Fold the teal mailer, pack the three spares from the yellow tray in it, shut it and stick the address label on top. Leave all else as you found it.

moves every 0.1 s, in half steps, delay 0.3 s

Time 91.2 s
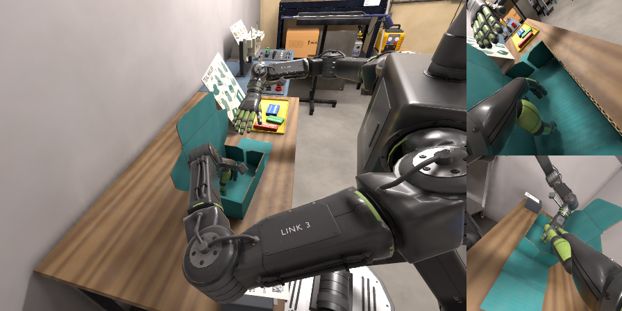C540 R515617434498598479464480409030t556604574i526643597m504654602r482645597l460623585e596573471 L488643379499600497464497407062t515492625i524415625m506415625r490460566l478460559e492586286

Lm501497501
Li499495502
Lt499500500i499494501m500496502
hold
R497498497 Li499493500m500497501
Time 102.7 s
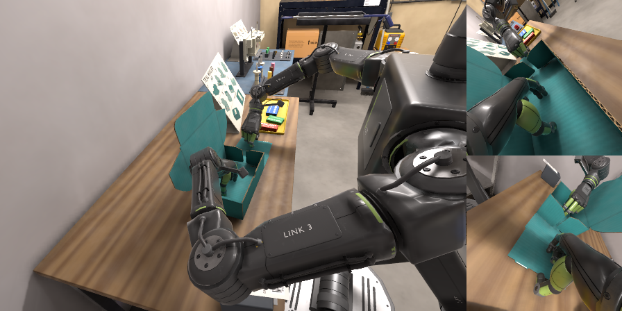C540 R516646445496600491465490407031t516515608i516578608m506543574r490540566l479539559e588567470 L488644381499600501465501407060t515492624i524417626m507416625r490460566l479461560e493588286

R491436474465500514500 Li499494500m501496501
R489436472464500513500t499504498e506502500
R489440472464500513500 Li499494500
R492458478474500509500t500501499
Lm501497502
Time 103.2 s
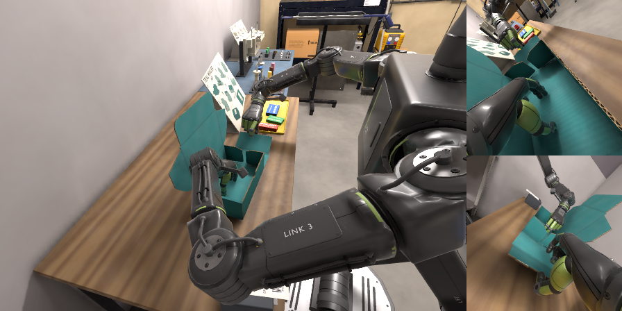C540 R515633442485592463467460414028t516517606i516577608m506543574r490540566l479539559e593570471 L488644381499600501465500406061t515492624i524416625m507415625r490460566l479461560e493588286

Rt500499500
hold
Rt500498500 Li499494501
R494484484490500503500t500498500 Lt501502501
R488466468477500509500 L505526490
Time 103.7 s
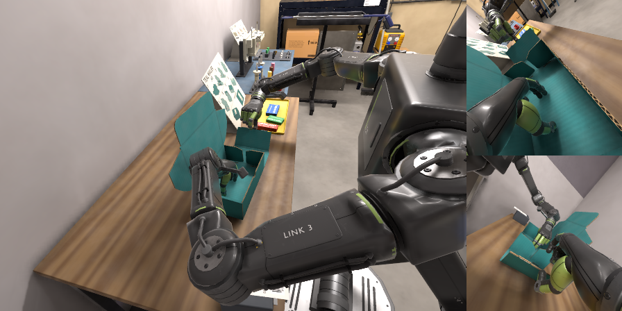C540 R513624438480582447471443423025t516520605i516577608m506543574r490540566l479539559e593571471 L488644380499600501464500407061t515491624i524415625m506414625r490460566l479461560e493588286

R481456450477498509500t500498500 Lt500501500i499494500
R475456437485500504500 Lt500499499
R472456430491500502500
R473460428494500502500t501499500 Li500493499m501497501
R472470427
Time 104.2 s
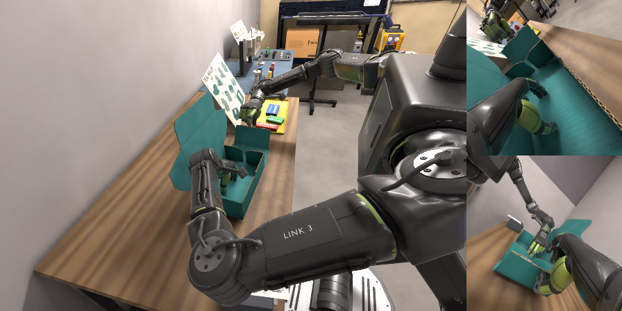C540 R511618432476574437474433431028t516518606i516577608m506543574r490540566l479539559e593572470 L488644380499600501465500406063t515493625i524415626m506414626r490460566l479461560e493588286

R471482425
R472494424
R472504424
R473522428 Lt499500501m501498502
R478538437
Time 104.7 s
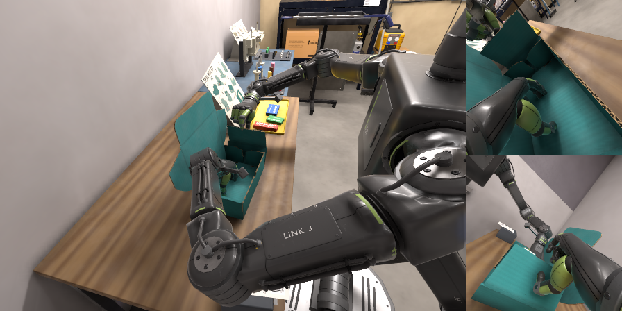C540 R503609412475571434475430434028t517517607i516577608m506543574r490540566l479539559e588571469 L488644380499600501465500406063t516492624i524415625m506414625r490460566l479461560e493588286

R494520481503500500500t499500499
R514484538507500499500e519472513
R527474572510502497500e537460521 Li500499500
R530482579512500495500t500499500e540466519 Li500500501
R532498581513500494500e534472516 Li500501501
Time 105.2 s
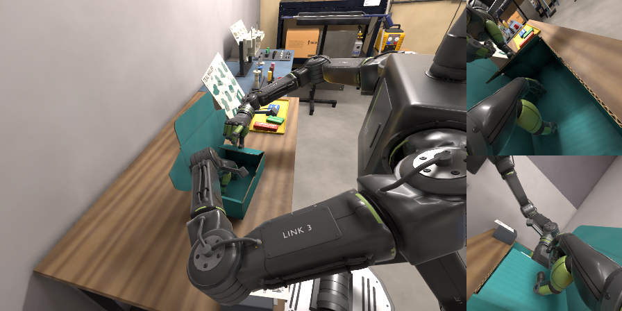C540 R498614396476572434475430433028t516517607i516577608m506543574r490540566l479539559e580575466 L488644380499600500465500406065t516493625i524410625m506415625r490460566l479461560e492588287

R530510582516500494500 Li500502500e500502503
R532522581519500492500 L504526489t499498499i500502500
R529526578521498490500t500498501i500502500 Li500503500
R532512572519498492500t500493510i499511514 Li500504500m500496502
R537486571515500496500t499489516i499512517 Lt499499500i500505500
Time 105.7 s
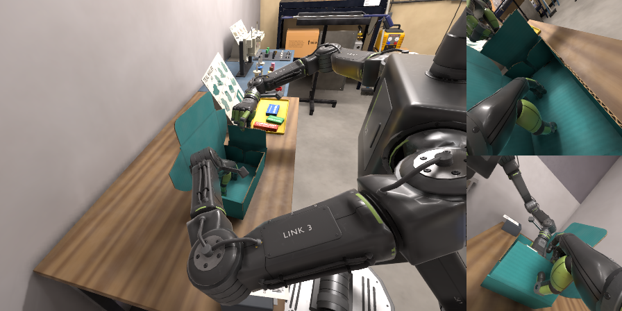C540 R506612418478580444472440425028t516517607i516577608m506543574r490540566l479539559e590566471 L488644380499600500465500406065t515493625i523410626m506415625r490460566l479461560e492588286

R542482572510500497500t498489515
R545492572509500495500t500494508i500503505 Li500506500
R544516567509500495500t501498503 Lm500495502
R541538560509500495500t501499501 Li500506500
R527534538 Li500507501m501494502
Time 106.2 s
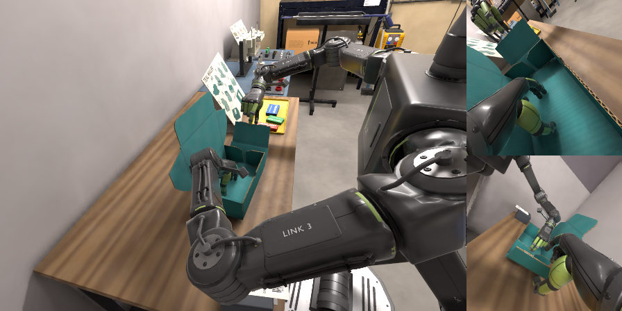C540 R516613439483588457469453417045t515506621i515590624m506543574r490540566l479539559e598562472 L488644381499600501465500406063t514491624i524411625m506416625r490460566l479461560e492588286

R510514512t499498500 Lt500499500
R500500500t499499500 Lt501499500i500507501
Lt501500500i500508500m501493502
hold
Rt500499500i501502500m500500502 Li500509500m500493502
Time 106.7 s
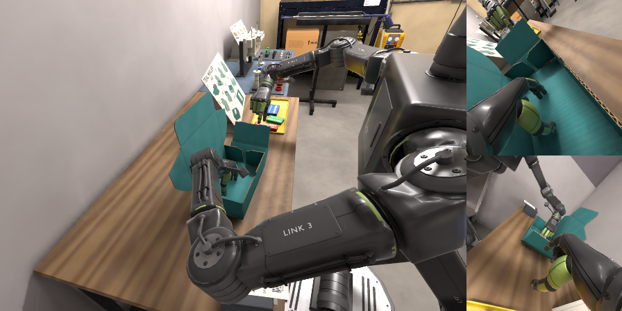C540 R525620453485591461467459415049t516503624i515590625m506543574r490540566l479539559e603563473 L488644381499600501465500406062t514492624i524412625m506416625r490460566l479461560e492588286

Rt500495500i503506500m499502515 Lm500492502
Rt500490500i506509500m498514536 Li500509500
Rt500487499i506512499m499545547 Lm500491502
Rt500490498i506507499m501559535 Li500510500
Ri504506499m502542517
Rm502525501 Lt502500500i499509500m500490502
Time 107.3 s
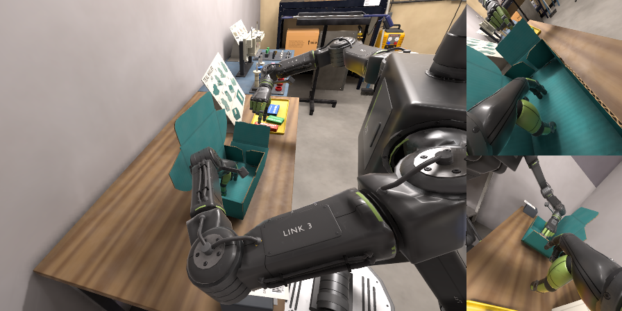C540 R525620453486591462467459415057t515498625i518596626m505545590r490540566l479539559e603563473 L488644381499600501465500406062t514492624i524413625m506416625r490460566l479461560e492588286

Rm500510500 Lt502500500
Rm500507499 Lt502500501
Lm501489502
R499500496t500502501i500497501m500498500
R492506481498498501500m500497500 Lt501501500
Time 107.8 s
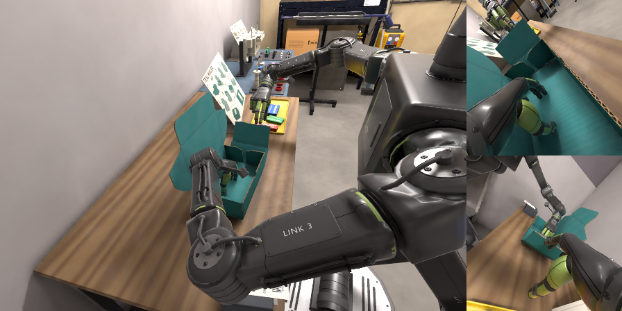C540 R524620453486591462467459415096t515488623i524606624m507604626r490540566l479539559e603563473 L488644381499600501465500406061t515492624i524414625m506416625r490460566l479461560e492588286

R485514463497498503500 Lt500501500m501489502
R481518453494500502500
R480516452494500502500t500503501i500497500m500497500 Lt500502500m501488502
R481504453494500502500t500507502i500498501m500498500r500500499 Li499507501
R482492455494500502500t501514503i500495502m500495501r500500497l500500498
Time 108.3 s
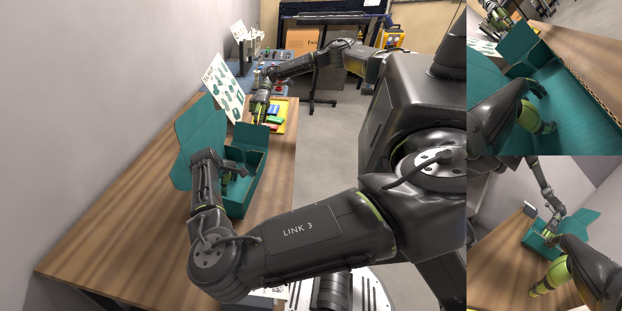C540 R523621449485591460468458415096t515490624i524603625m506604625r490540566l479539559e601564473 L488644381499600500465500406061t516491625i524415625m506416625r490460566l479461560e492587286

R482486455494500502500t501519503i499493502m500493501l501500497
R483486452493500504500t501517502i499492502m500493501r500500497 Lt500500499
R478492440490500503500t501524500i499489502m500489500r500500497l501501497e482502497 Li500506500
R473500428490502503500t501524498i500490501m500488499r500500497 Lm501489501
R472506427493500504500t501522496i500490500m500489499r500500497l500500498
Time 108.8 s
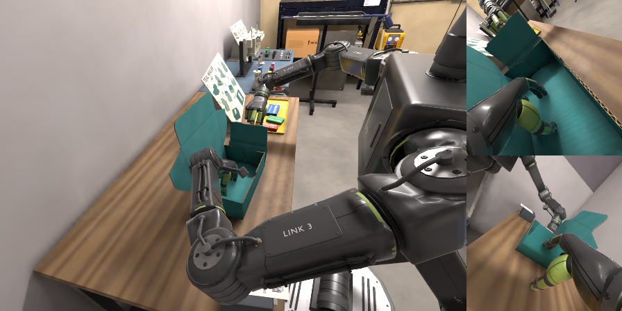C540 R518622436483588455469452418080t515503627i524597627m506598626r490540564l479539558e598566472 L488644380499600501465500406063t515493625i523416626m506414626r490460566l479461560e492588286

R474514433t501518493i500488497m500485497r500500497l500500498 Li500506499
R478522443t499476499i502509495m500503500r500500503l500499502 Li500506499m500490501
R483526452t498474501i502509494m500503500 Li500506499
R489524465t498471502i502519494m500511501
R492514475t499494499i501504498m500499500r500500502l500500502 Lt499499501i500505500m500491502
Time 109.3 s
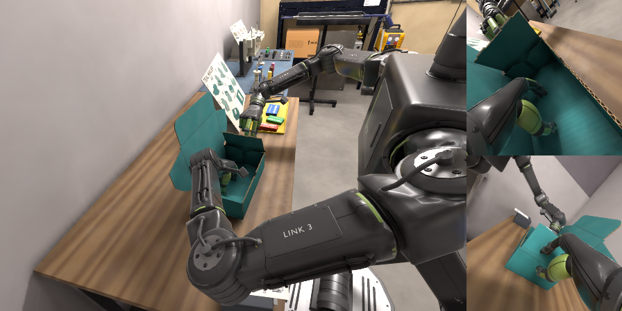C540 R511622418481584449471445421029t517535624i522577630m506581625r490540560l479540554e592568471 L488644380499600501465501406063t516492624i524415626m507413626r490460566l479461560e492588286

R493506480t500497499i500500501m500502500r500500502l500500502
R493500480t500502500i499493503m500497501r500500503l500500503 Li500504501
R493498482504500499500t500501500m500499501r500500502
R493500485509500498500t500504500i499494501m500496500 Li500503501m500492502
R495504491512500495500t501508499r500500499l500500499
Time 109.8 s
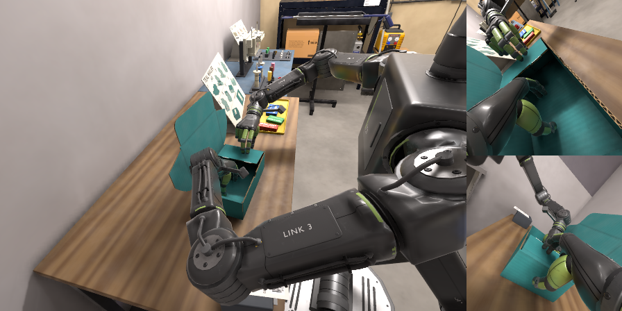C540 R508627409481584448471445422061t515510624i525588623m506584625r490540564l479539558e587571469 L488644380499600501465500406062t515492624i524416625m506413625r490460566l479461560e492588286

R499508496513500494500t501519498i499492500m500492499r500500498l500500498 Li500502500m500493502
R500510497515500496500t501512499i500496499m500496499r500500497l501500497
R499510498516500494500t500506500i500498500m500496500
R498510494519500492500r500501498 Lt499500499i500501500
R498514494525500489500i500499500 Lm500493501
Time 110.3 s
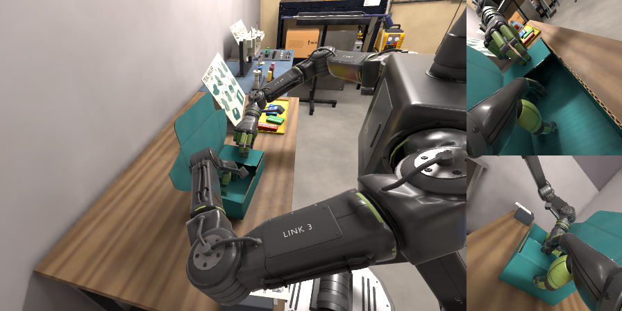C540 R507627406483588455469452418053t515513624i523580625m506582625r490540565l478539559e584569469 L488644380499600501465500406062t515492625i524416626m506413625r490460566l479461560e492588286

R499520496529500488500t500504500i500499500m500500501 Li499500500
R499520496531500487500 Lm500495502
R498516494532500488500i500501500 Lt501500500
R497510497534500487500t501506500i500496500m500495500 Li500500501
R499508498535500486500 Lt501500501m501496502
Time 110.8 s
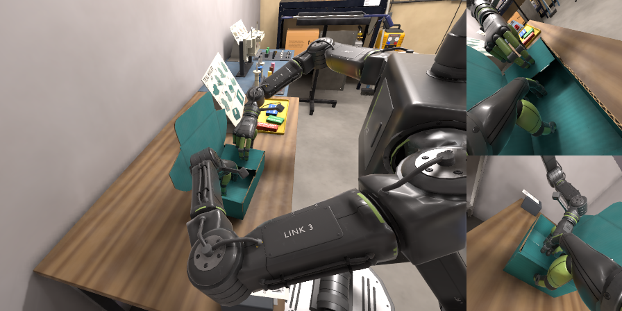C540 R507630407490596474466472410047t515516624i523578625m506579624r490541563l479539557e579560467 L488644380499600501465501406062t514492624i524416625m506412625r490460566l479461560e492588286

R499508498536500487500i500495500e449444462
R499512498535498489500t500505499i500496500m500495499e451460461 Li500499500
R499516498531500490500t500505499i500496500m500496499e455474462 Li500499500m501497502
R499520498522500492500t500505499m500496500e464490470 Li500498500
R500524500512500495500t500506499i500497500l500501500e477504483 Lm501498502
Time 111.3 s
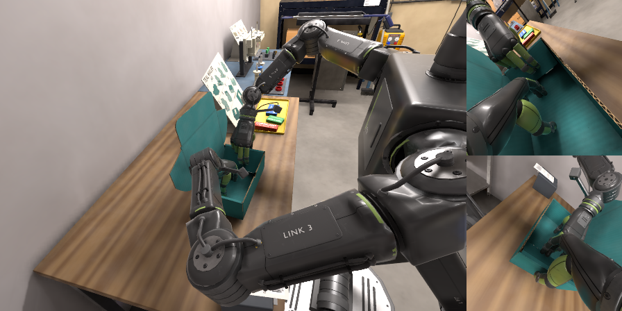C540 R507633407502600505465506407039t515521624i523575625m506576625r490541562l479539557e567545460 L488644380499600501465501406062t515492625i524416626m506412626r490460566l479461560e492588286

R500528500506500498500t500508499i500497500m500497500l500501499e488520495 Lt499500499
R500530497t500509498i500496499m500497499r499501498e494532502
Rt500510498i500496499m500496499l500500498e498528504 Li500497499m500499501
Rt500511498i500496499r500500497l500500498
R502504499t500512498m500496500r500500498
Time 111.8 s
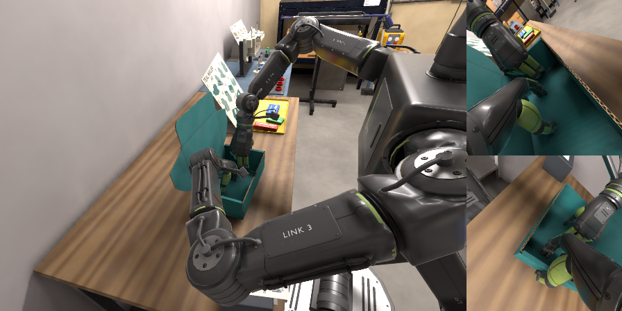C540 R507639407509597523466524409032t515524624i523571625m506571624r490541562l479540556e559544454 L488644380499600501465500407062t515492625i524416626m506413626r490460566l479461560e492587286

R501502502t501513497i499496499r500500499 Lt500500501i500496501
R503502503t501514497i499495499m500495499 Li500496501m501499502
R504502505t501514497i499494499m499494498 Lm501500502
R502502506t501515497 Li500495500
R504500507t501516496i499493498m500493497 Lt501502500
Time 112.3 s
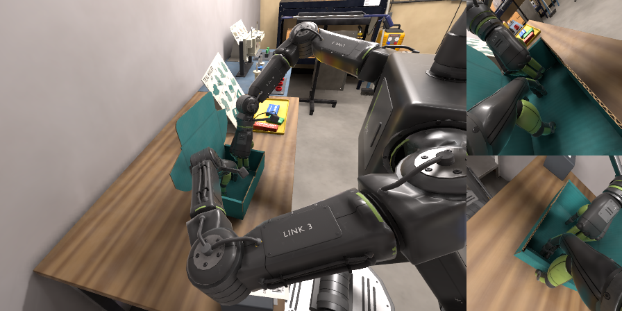C540 R507641408508597523466524409029t515525623i524569625m507570625r490541560l479540554e559547455 L488644380499600501465500407062t515491624i524416625m506413625r490460566l479461560e492587286

R504500507 Lm500501502
R505500509t501516496i499491498m500491497 Lm500502502
R505498512t501518495i499489498m500489497 Lt500503500
R506498513t501519495 Lm500502502
Rt501520494i499487497m499487496r500500499l500501499 Lm500503502
